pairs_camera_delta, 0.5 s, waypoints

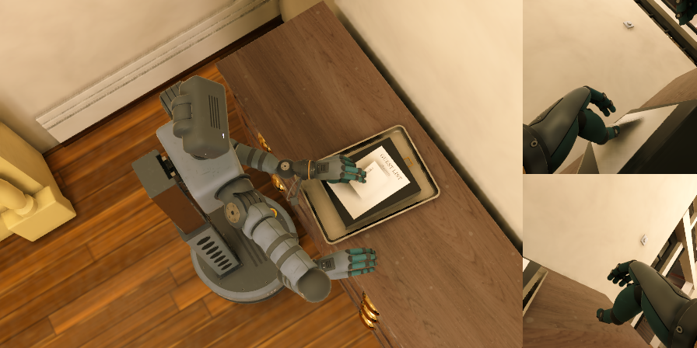R 289 240 1825, 85 6 53, 51 -37 -78, 62, tips 14 9 124, 21 85 125, 4 86 126, -12 86 121, -27 87 110. L 296 17 1963, 89 23 40, -45 24 86, 26, tips 15 -26 125, 24 -67 126, 6 -67 125, -10 -39 63, -22 -39 58. Camera 1963, -12 -32 -94

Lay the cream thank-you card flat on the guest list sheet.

R: position x=+0 y=+0 z=+0 grip=+1 thumb thumb_x=+0 thumb_y=+0 thumb_z=+0 index index_x=+0 index_y=+0 index_z=+0 ring ring_x=+0 ring_y=+0 ring_z=+0 little little_x=-1 little_y=+3 little_z=-2 | L: position x=-21 y=-1 z=+3 grip=+1 thumb thumb_x=+0 thumb_y=+0 thumb_z=+0 index index_x=+0 index_y=-1 index_z=+0 middle middle_x=+0 middle_y=-1 middle_z=+0 ring ring_x=+0 ring_y=-1 ring_z=+2 little little_x=+0 little_y=+0 little_z=+2
